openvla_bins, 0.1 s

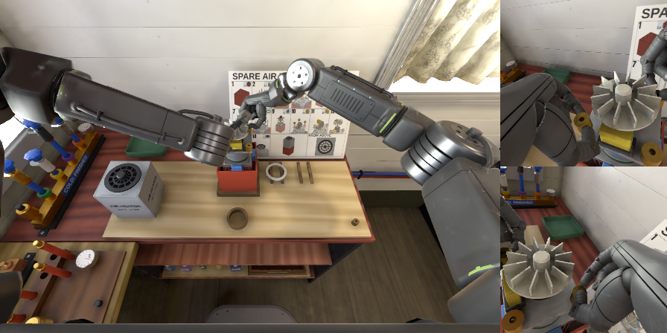R -6 -111 596, -30 79 53, -69 -56 45, 1, tips 14 30 91, 15 49 93, 5 37 62, -8 34 55, -18 33 50. L -71 -57 557, 33 27 90, 72 55 -43, 6, tips 15 -26 90, 15 -51 92, 6 -38 53, -9 -36 47, -18 -35 43. Base. Head 0 53. Camera 1430, 0 -60 -80

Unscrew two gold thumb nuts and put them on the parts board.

128 128 128 128 154 161 5 129 128 127 129 128 126 128 128 128 128 128 128 128 128 128 128 128 127 128 128 128 0 128 128 128 128 128 128 128 128 128 128 128 128 128 128 128 128 128 128 128 128
